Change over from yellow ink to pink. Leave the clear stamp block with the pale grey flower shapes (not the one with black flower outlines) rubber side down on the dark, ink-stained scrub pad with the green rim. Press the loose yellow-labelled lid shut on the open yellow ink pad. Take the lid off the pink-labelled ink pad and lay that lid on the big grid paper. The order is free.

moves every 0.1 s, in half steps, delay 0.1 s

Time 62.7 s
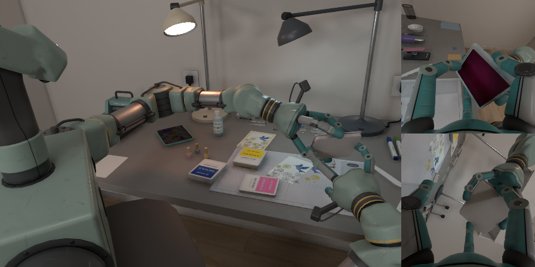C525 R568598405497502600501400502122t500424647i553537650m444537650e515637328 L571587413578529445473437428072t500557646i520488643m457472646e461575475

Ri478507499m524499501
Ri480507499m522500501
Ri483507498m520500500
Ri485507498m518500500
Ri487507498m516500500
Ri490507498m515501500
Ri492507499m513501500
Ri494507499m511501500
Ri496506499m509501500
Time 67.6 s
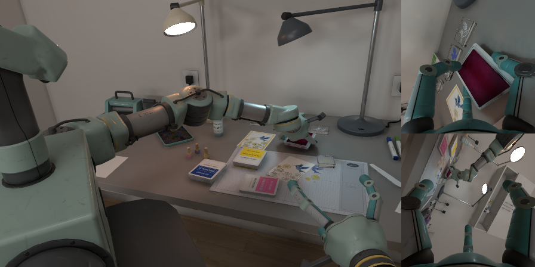C525 R552595369497501600502400501137t500423646i566538647m434539646e509648306 L580628506542557571560541431071t500557646i520488643m457472646e488574453

hold
hold
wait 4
L494496500
hold
hold
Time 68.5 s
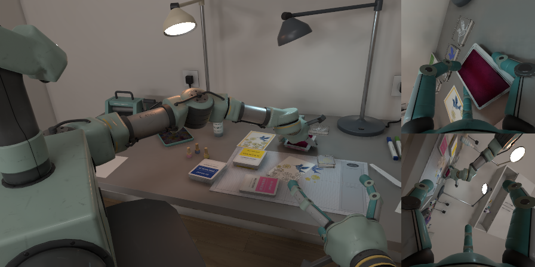C525 R552595369497501600502400501137t500423646i566538647m434539646e509648306 L580629506542557571560541431071t500557646i520488643m457472646e488575453

hold
Lm520523494
Lt500491500m510510499
Lt500501500m499500500
Lt500502500i502499500m498500500
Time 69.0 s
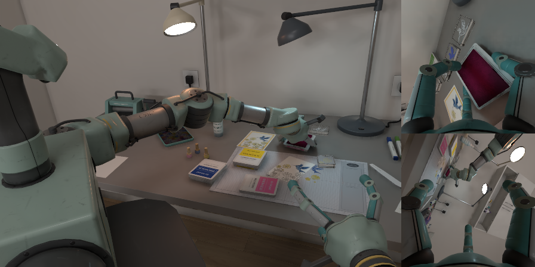C525 R552595369497501600502400501137t500423646i566538647m434539646e509648306 L580629506542557571560541431072t500557646i520488643m457470647e488575453

Lt500503500i503498500m497500500
Lt500504500i504498500m497500500
Lt500509500i514492502m493498500
Lt500519499i529483504m484494500
Lt500519499i533481504m483493499
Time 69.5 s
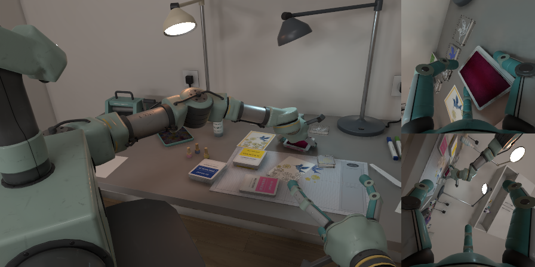C525 R552595369497501600502400501137t500423646i566538647m434539646e509648306 L580628506542557571560541431093t500563647i533481645m448468647e488575454

Lt500518498m491497500
Lt500516497i513493500m498500500
Lt500513496i505497499m501502500
hold
hold
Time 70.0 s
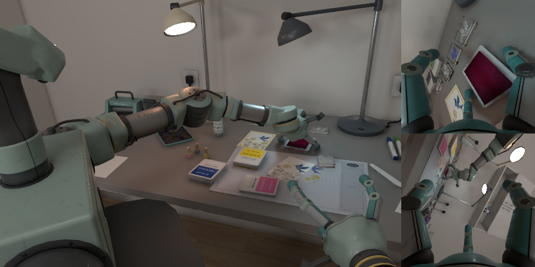C525 R552595369497501600502400501137t500423646i566538647m434539646e509648306 L579627506542557570561539431126t500577646i558466647m440465647e487574454

L498508494t500495500i499501500m501501500
L498498494t500489501i494504501m506504501
L496486492t500484502i488507502m512507502
L494466490502502504500t500484502i485509502m515509502
L494448482500508504500t500501500i506497499m496498499
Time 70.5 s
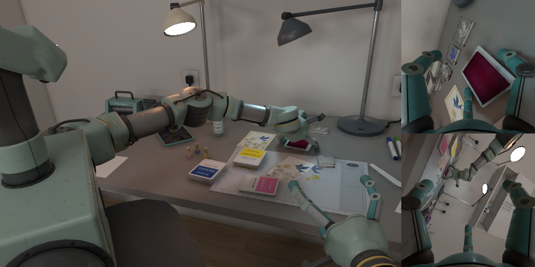C525 R552595369497501600502400501137t500423646i566538647m434539646e509648306 L580627505542557570560540431101t500562648i549472648m450471648e487573454

R496496498 L500446466496520508500
L508452454494536514500i512493498
L518468444490554518500
L526482436488568522500
L529490428486580520500
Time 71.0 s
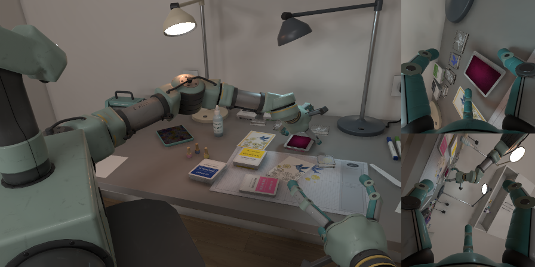C525 R552595369497501600502400501137t500423646i566538647m434539646e509648306 L582619497552565555536542417119t500568647i559466647m442467647e482565459

L529494420488588518500
L523492416490592512500
L519490412492594506500
L511486414492592500500
L505484416494588496500
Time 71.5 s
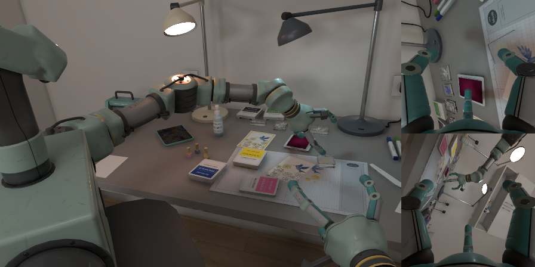C525 R552595369497501600502400501137t500423646i566538647m434539646e509648306 L588619477568573508472536411120t500568647i559466647m442466646e478568463

L499484426496576494500
L496486438496562492500
L496488458498540494500
L496494476498522496500
L496494490
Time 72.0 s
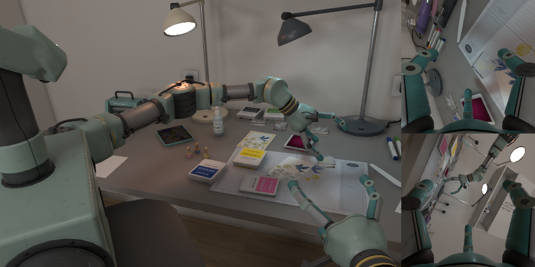C525 R552595369497501600502400501137t500423646i566538647m434539646e509648306 L588617467569570484446536424120t500568647i559466647m442466646e477572464

hold
hold
hold
L500504496t500495500i496502500m504502500
L502510494502498502500t500488500i490506500m510506500
L506518490t500492500i491505501m509505501
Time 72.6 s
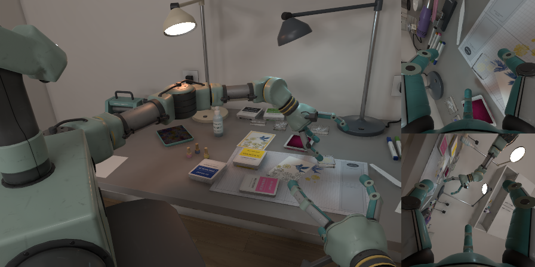C525 R552595369497501600502400501137t500423646i566538647m434539646e509648306 L588617467569570483445535424111t500563647i555468647m445468646e478573463

L510522488502496502500t500500499i498501500m502501500
L510526488t500497500i497502500m502501500
L510528490500496500500t500496501i488507500m512507500
L506528492500496500500t500499500i498501500m502501500
L504528494t500499500i497502500m503502500
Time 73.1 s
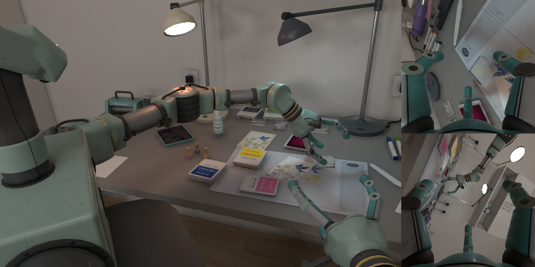C525 R552595369497501600502400501137t500423646i566538647m434539646e509648306 L590622466569571485446535424092t500557647i546474647m454474647e480576461

L500528494t500499500i504498500m496497500
L498526496t500498500
L498522496
L498518498
hold
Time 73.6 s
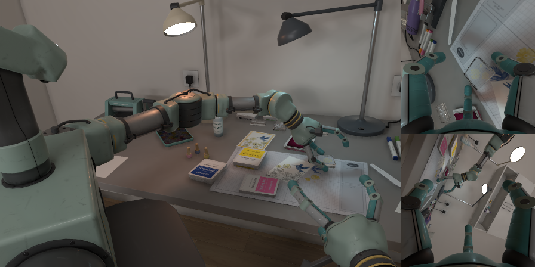C525 R552595369497501600502400501137t500423646i566538647m434539646e509648306 L591629465569571485447535423096t500556647i548473647m452472647e481579460

hold
hold
hold
Lt500492500i493504500m506504500
Lt500488500i490505500m509506500
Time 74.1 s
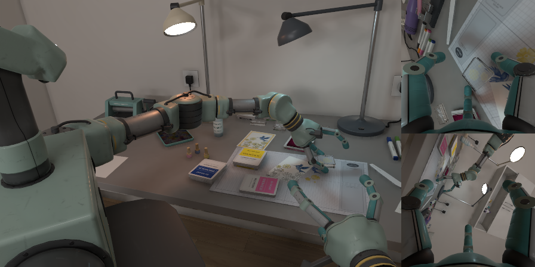C525 R552595369497501600502400501137t500423646i566538647m434539646e509648306 L591629465569571485447535423089t500552647i545474647m454473647e481579460

Li490505500m509506500
Lt500489500i490506500m510506500
L496496496t500488500i490506500m510506500
Lt500498499i497502499m503502499
Lt500495499i493504498m508505498
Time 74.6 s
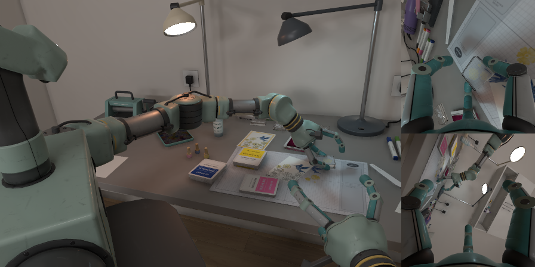C525 R552595369497501600502400501137t500423646i566538647m434539646e509648306 L591630465569571485447535423063t500539647i533481647m465479647e481580460

Lt500492497i490506496m512508496
Lt500489498i489507497m513508497
Lt500488498i491505498m512510497
Lt500488498m510512497
Lm509513497
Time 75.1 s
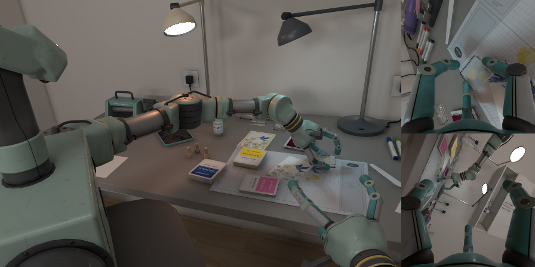C525 R552595369497501600502400501137t500423646i566538647m434539646e509648306 L591630465569571485447535423051t500538647i521488643m469477646e481580460

Lm509514497
hold
hold
L498490498
L496482498
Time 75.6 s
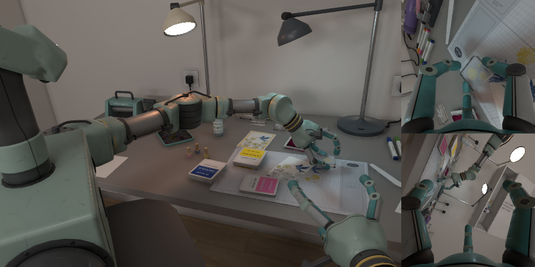C525 R552595369497501600502400501137t500423646i566538647m434539646e509648306 L591629465569571485447535423051t500538647i520488643m468478646e481580460

L494470498m509515496
L488460498
L484450500
L480446500
L480448502
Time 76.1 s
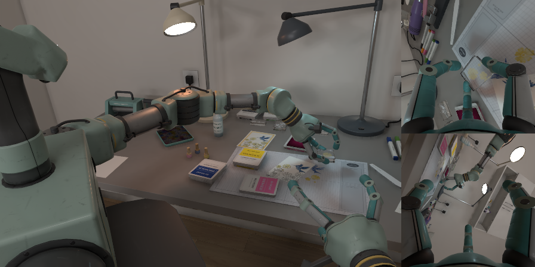C525 R552595369497501600502400501137t500423646i566538647m434539646e509648306 L589622466569571485447536423051t500538647i520488643m467479646e479575463

L482456500
L486470500
L492482498
hold
hold
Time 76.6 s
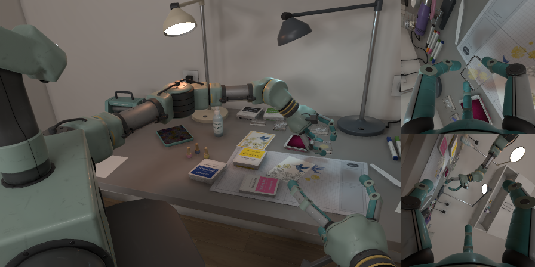C525 R552595369497501600502400501137t500423646i566538647m434539646e509648306 L587617466569571485447535423051t500538647i520488643m467479646e476572465

Lm509515496
hold
hold
L476494508500494502500
L452490520500488502500
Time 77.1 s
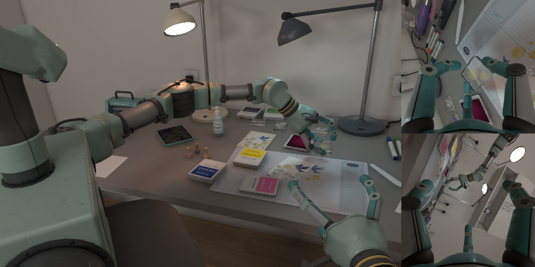C525 R552595369497501600502400501137t500423646i566538647m434539646e509648306 L587617466569571486447535423051t500538647i520488643m467479646e476572465

L426486537500482504500
L406484547500478506500
L388482557500472506500
L374482563500468508500
L365482567498466506500
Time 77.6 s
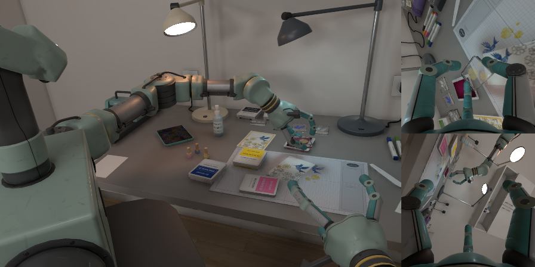C525 R552595369497501600502400501137t500423646i566538647m434539646e509648306 L569615477568574497459534415052t500538647i520488643m466479646e458566476

L361484569498466506500
L361486571498464506500
L361488571500464506500
L361490571500464504500
L361492571500464504500e382502517
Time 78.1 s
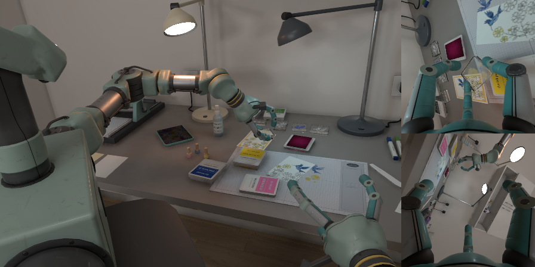C525 R552595369497501600502400501137t500423646i566538647m434539646e509648306 L538612493563576514482532407052t500538647i520488643m466479646e433563484

L361492571502464502500e386508511
L361494571502464502500e384508503
L361496571502464500500
L361500571502464500500
L363502571502464500500
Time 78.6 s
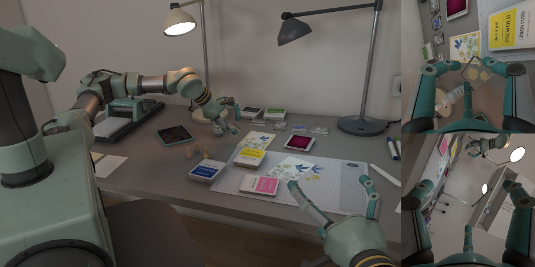C525 R552595369497501600502400501137t500423646i566538647m434539646e509649306 L510612509558576530506533406052t500538647i520488643m466479646e408566485

L363504571502464498500
L363504571502464498500
L361506571504464496500
L361508573504464496500
L363510571504464494500
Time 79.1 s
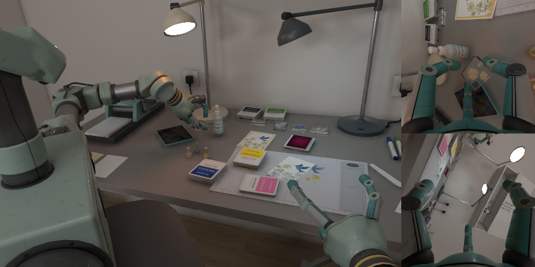C525 R552595369497501600502400501137t500423646i566538647m434539646e509649306 L485614523551574544527534410052t500538647i520488643m466479646e387575480

L373510567504466494500
L384510559504470496500
L402508551504474496500m509515497
L420506541504478496500
L446502526
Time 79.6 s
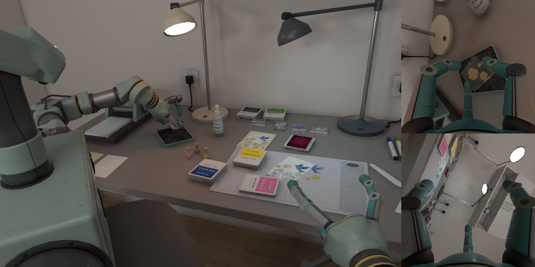C525 R552595369497501600502400501137t500423646i566538647m434539646e509649306 L462616536543571556547535419052t500538647i520488643m465480647e373581474

hold
hold
Lm512513496
hold
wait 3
L502496496
